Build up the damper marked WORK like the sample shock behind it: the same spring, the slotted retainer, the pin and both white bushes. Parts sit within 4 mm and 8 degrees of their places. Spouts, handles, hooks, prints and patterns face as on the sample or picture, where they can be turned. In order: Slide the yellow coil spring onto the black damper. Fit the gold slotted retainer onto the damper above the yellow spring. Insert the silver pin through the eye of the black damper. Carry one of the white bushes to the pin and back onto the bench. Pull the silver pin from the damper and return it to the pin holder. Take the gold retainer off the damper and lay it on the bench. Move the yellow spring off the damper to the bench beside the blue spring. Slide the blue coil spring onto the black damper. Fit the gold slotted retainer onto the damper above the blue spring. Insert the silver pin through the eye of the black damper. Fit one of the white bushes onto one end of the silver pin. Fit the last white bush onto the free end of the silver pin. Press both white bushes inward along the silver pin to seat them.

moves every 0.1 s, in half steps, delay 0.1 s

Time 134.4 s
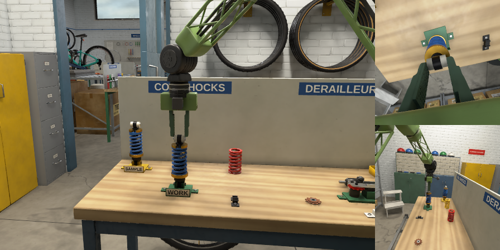C512 R493562484500600500599500489034e570432430

hold
hold
hold
hold
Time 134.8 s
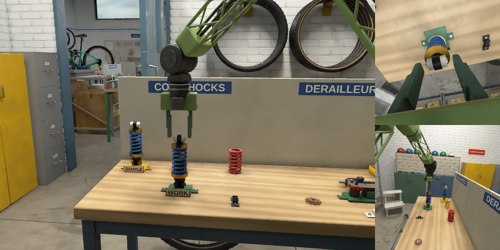C512 R493562484500600500599500489056e570432430

hold
R500494500500500500524
R500484500
R501464498
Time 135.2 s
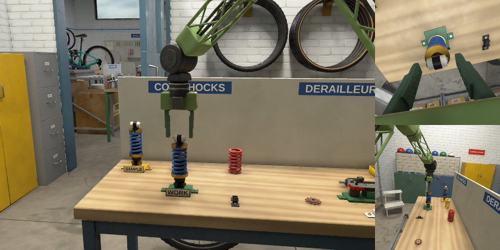C512 R493561484500600500599500489069e570432429

R500444500
R500434500
R500440500
R500454500
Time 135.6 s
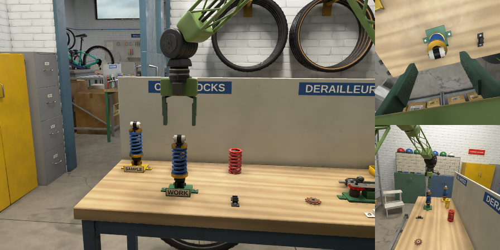C512 R493549484500600500599500489080e574429427

R500470500
R500482500
hold
hold
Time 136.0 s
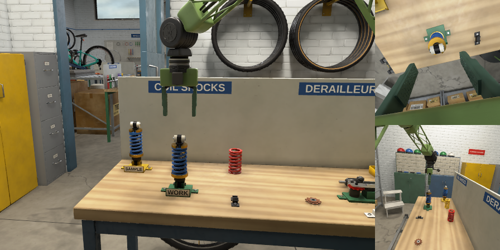C512 R493543484500600500599500489080e577427425

hold
hold
hold
hold
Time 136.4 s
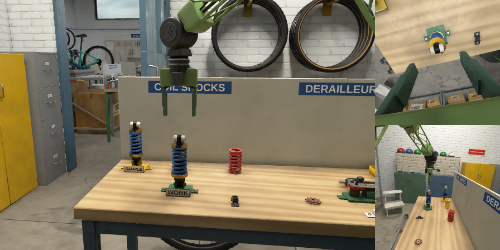C512 R493543484500600500599500489080e577427425

hold
hold
hold
hold
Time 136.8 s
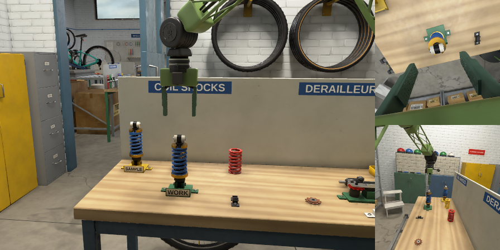C512 R493543484500600500599500489080e577427425

done
